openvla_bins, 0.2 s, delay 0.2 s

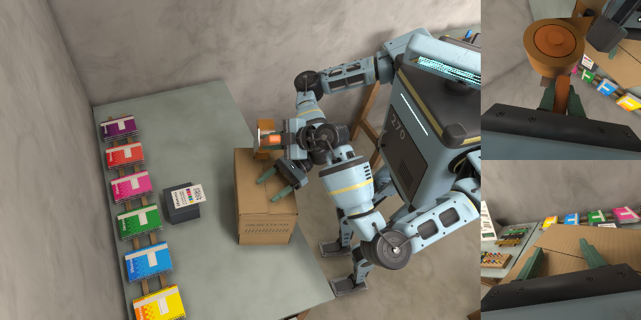R 87 96 1159, -80 60 -6, -54 -68 50, 70. L 78 -53 1059, -75 4 66, 3 100 -3, 22. Base. Camera 1211, 3 -61 -79

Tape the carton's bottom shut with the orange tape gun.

150 117 128 131 128 121 116 128 136 122 129 128 128 0 128 128 128
